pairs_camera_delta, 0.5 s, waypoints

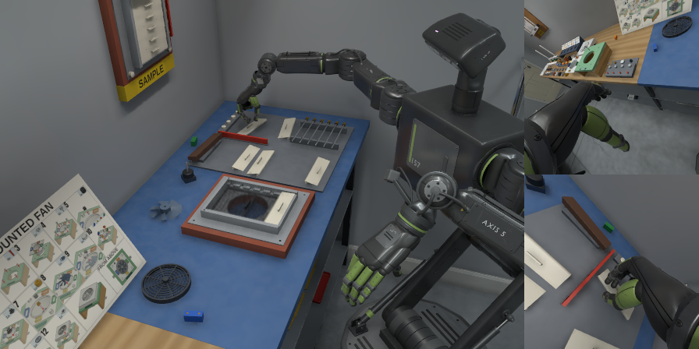R -39 -211 1842, 22 83 52, -96 9 27, 13, tips 15 33 124, 24 61 125, 6 61 125, -10 40 66, -21 39 59. L 213 207 948, 3 83 56, 91 -25 32, 96, tips 15 12 123, 21 -106 124, 4 -106 125, -13 -107 122, -28 -104 102. Base. Camera 1744, -3 -83 -56

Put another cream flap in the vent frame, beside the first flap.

R: position x=-12 y=-21 z=+69 rotation rx=+0.8 ry=+19.6 rz=+11.6 grip=+1 thumb thumb_x=+0 thumb_y=+0 thumb_z=+0 index index_x=+0 index_y=+0 index_z=+0 middle middle_x=+0 middle_y=+0 middle_z=+0 ring ring_x=+0 ring_y=+0 ring_z=+0 little little_x=+0 little_y=+0 little_z=+0 | L: position x=+0 y=+0 z=+0 rotation rx=+0.1 ry=+0.0 rz=+0.0 | base forward=+0 left=+0 turn_left=+0.0
